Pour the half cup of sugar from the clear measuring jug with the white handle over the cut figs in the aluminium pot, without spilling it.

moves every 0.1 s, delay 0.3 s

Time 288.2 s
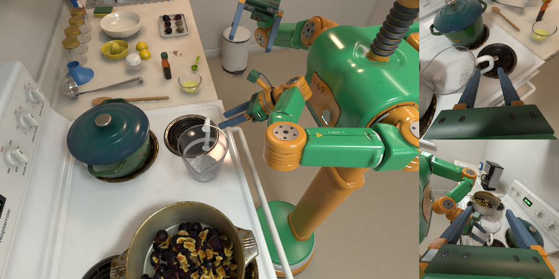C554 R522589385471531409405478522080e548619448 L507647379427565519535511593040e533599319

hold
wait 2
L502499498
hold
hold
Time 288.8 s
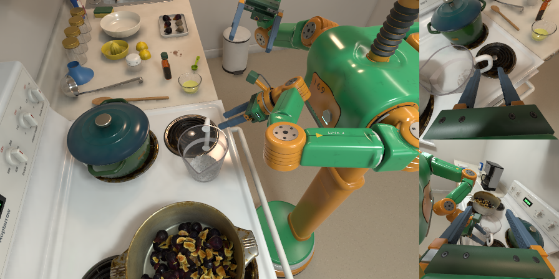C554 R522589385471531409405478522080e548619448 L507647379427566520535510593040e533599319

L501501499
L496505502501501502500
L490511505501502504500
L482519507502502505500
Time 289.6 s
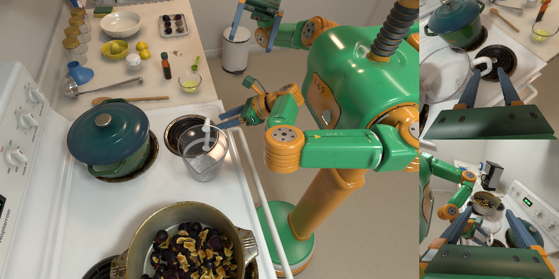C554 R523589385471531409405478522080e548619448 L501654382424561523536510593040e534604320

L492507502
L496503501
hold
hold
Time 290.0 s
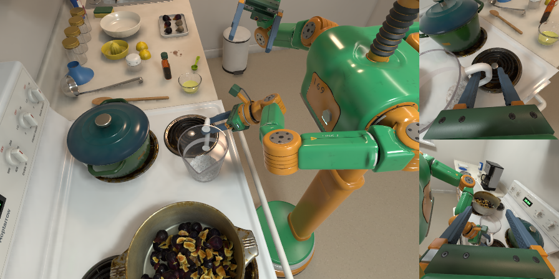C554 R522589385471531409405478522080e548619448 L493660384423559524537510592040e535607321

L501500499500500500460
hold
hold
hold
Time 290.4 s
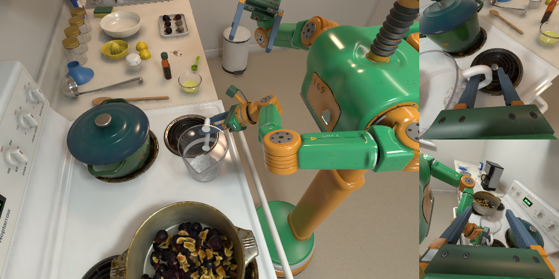C554 R522589385471531409405478522080e548619448 L492660385423559524537510592040e535607322

L502499500
L502494500
L502486500
L501476499
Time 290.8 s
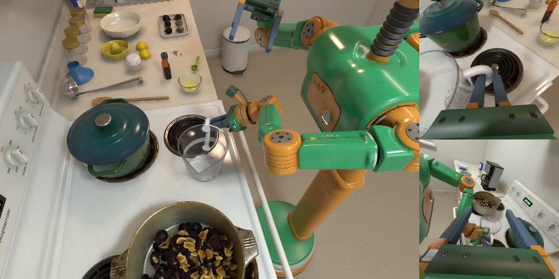C554 R522589385471531409405478522080e548619448 L492660385423559524537511592014e535607322

L501469499e497480498
L502472499499501501500e497480497
L502482499
L501491499
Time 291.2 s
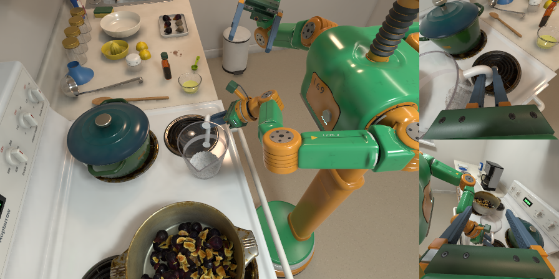C554 R522589385471531409405478522080e548619448 L493653385423559524537509593014e533602320

hold
L501499499
hold
hold
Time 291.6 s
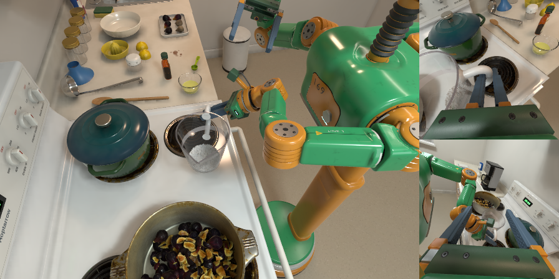C554 R522589385471531409405478522080e548619448 L493647385423559525537510592014e533598320

L498494495501498500500
L493488489504496500500
L488480482508494500500
L484473476511492501500
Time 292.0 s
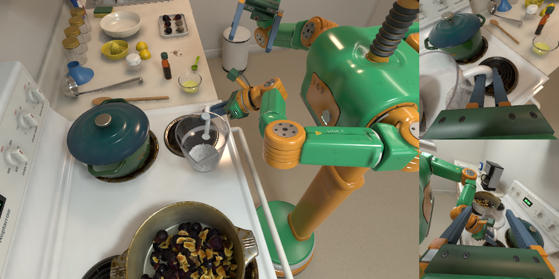C554 R522589385471531409405478522080e548619448 L492646385423559525537509592014e533598319

L483469473514491501500
L485469474515492502500
L487469474515493503500e507494471
L488470474515493503500e509495472
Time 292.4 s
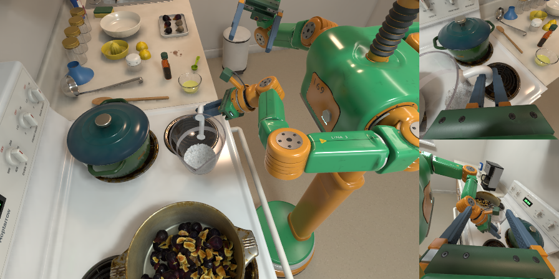C554 R522589385471531409405478522080e548619448 L486637377422557526528495596014e533596308

L489471474516493503500e511499473
L490473473516494503500e513501473
L491474472516494503500e514502475
L492474472516494504500e515504477
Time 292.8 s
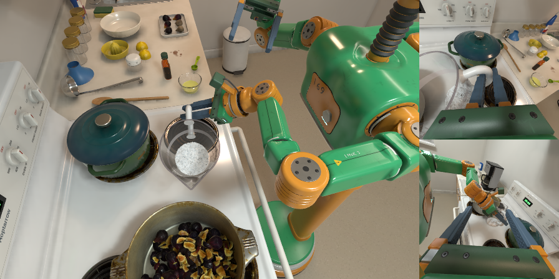C554 R522589385471531409405478522080e548619448 L479624366418549531518470594014e537594294

L493475471516495504500e517505477
L495476471516495504500e518504478
L496478471517495505500e519506480
L496478471517496505500
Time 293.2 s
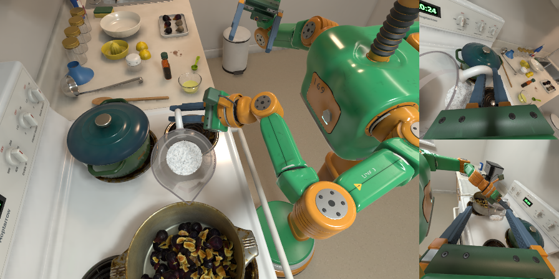C554 R522589385471531409405478522080e548619448 L474613354414537536512447584014e544596282

L497480470516497505500
L498481469516497505500
L499482469517497505500
L501485470517497506500
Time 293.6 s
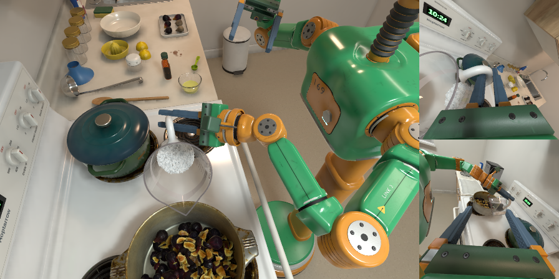C554 R522589385471531409405478522080e548619448 L470603342411523540511427567014e553599273

L504490471516498506500e521518492
L507493471516499505500e522522495
L509496471516499505500e522522497
L509498472515499505500e521522499
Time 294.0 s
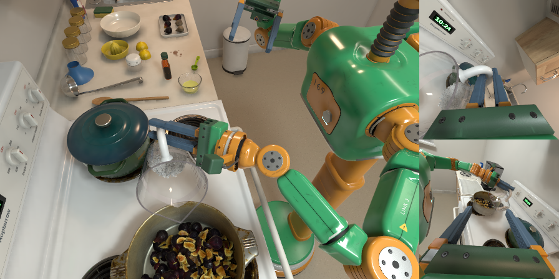C554 R522589385471531409405478522080e548619448 L469597329409506541515412545014e562605268

L509498475514499505500e518519501
L508497477513499504500e515515502
L506498480511500503500e511513503
L505498483509500503500e508511503
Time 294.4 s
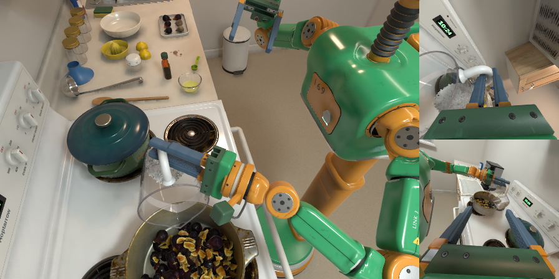C554 R523589384471531409405478522080e548619448 L472596316409491540520405522014e572613267

L505498485508499503500e506509503
L506499486508499503500
L506499486508500503500
L505499486508500503500
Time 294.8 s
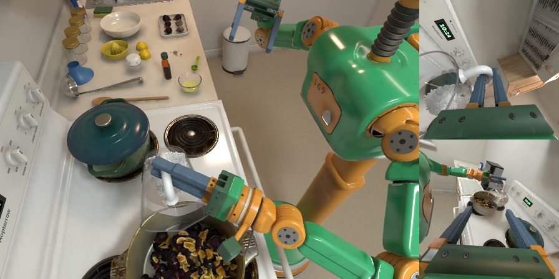C554 R522589384471531409405478522080e548619448 L474595307409481538523403507014e577618267

L505499486508500502500
L506499485508500502500
L506499485508500503500
L505499485508499503500
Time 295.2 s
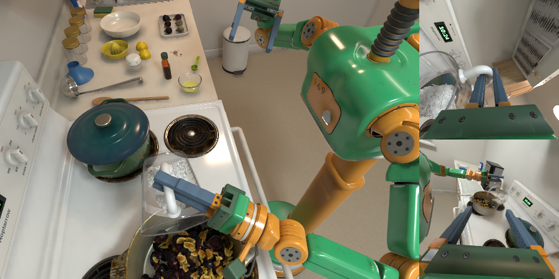C554 R522589384471531409405478522080e548619448 L476595300410473535526404495014e580618267

L505500485508499502500
L506500486508500502500
L506501485508500503500
L505501485507500503500
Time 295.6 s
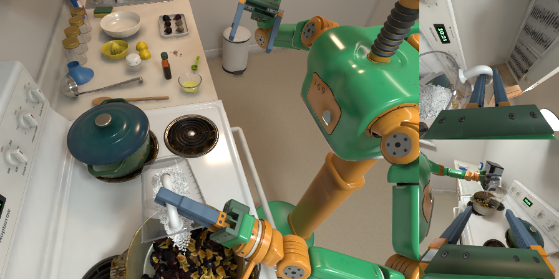C554 R522589384471531409405478522080e548619448 L477595293411467531529406483014e582618267

L504501488506500502500
L504501490505499501500
L503501494504499501500
hold
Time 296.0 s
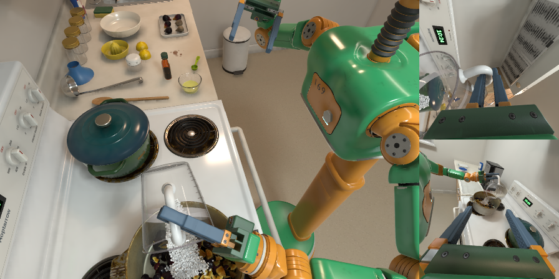C554 R523589384471531409405478522080e548619448 L479596287412461528532409473014e583617266

hold
hold
hold
L502499502
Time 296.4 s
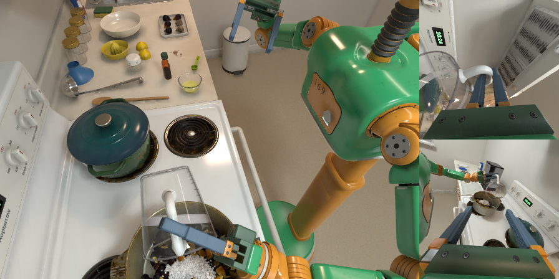C554 R523589384471531409405478522080e548619448 L479597284412459525533411469014e584618266

L502499503501500500500
hold
L501499501
hold
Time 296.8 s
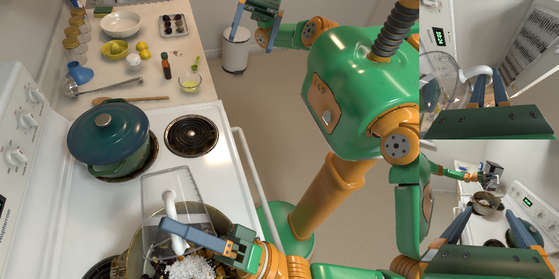C554 R522589384471531409405478522080e548619448 L479597285412459525532411469014e584618267

hold
hold
hold
hold
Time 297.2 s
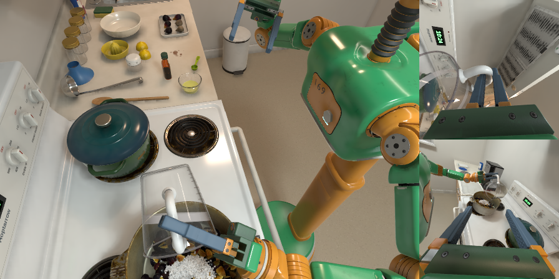C554 R522589384471531409405478522080e548619448 L479597285412459525532411469014e584618267

hold
hold
hold
hold
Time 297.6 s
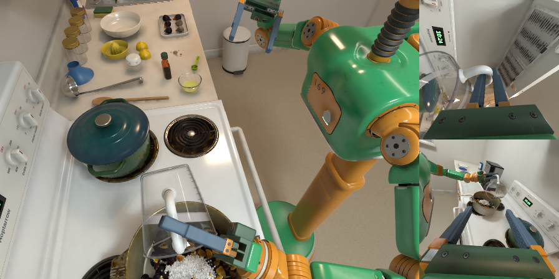C554 R523589384471531409405478522080e548619448 L479597285412459525532411469014e584618267

hold
hold
hold
hold
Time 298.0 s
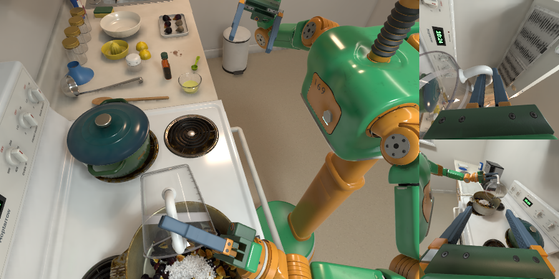C554 R522589384471531409405478522080e548619448 L479597285412459525532411469014e584618267

hold
hold
hold
hold
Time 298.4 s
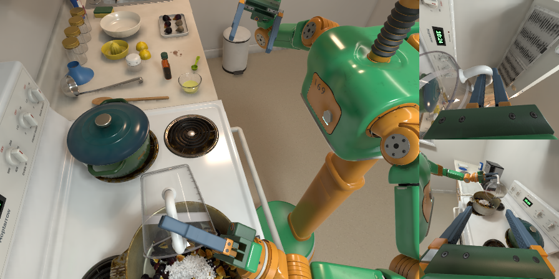C554 R522589384471531409405478522080e548619448 L479597285412459525532411469014e584618267

hold
hold
hold
hold
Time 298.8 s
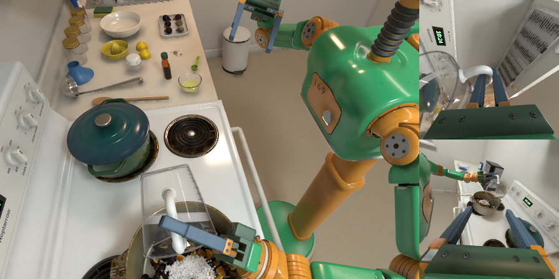C554 R522589384471531409405478522080e548619448 L479597285412459525532411469014e584618267

hold
hold
hold
hold
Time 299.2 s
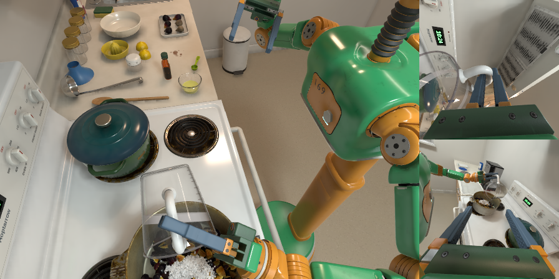C554 R522589384471531409405478522080e548619448 L479597285412459525532411469014e584618267

hold
hold
hold
hold
